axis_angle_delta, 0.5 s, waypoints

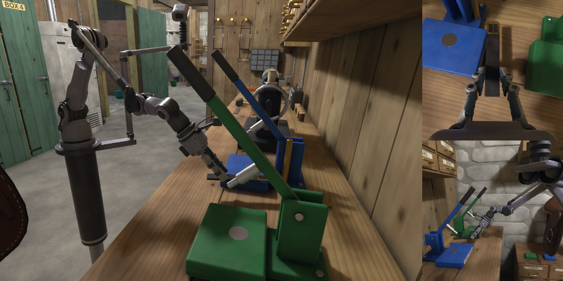R 552 336 81, 35 54 -77, 83 -55 0, 31. Camera 1074 -31 409, -80 50 -34, 52 85 3

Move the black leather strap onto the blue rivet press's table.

position: -2.6 5.4 0.1; rotation: 0.01 -0.01 1.00 33.0; gripper: 0.1
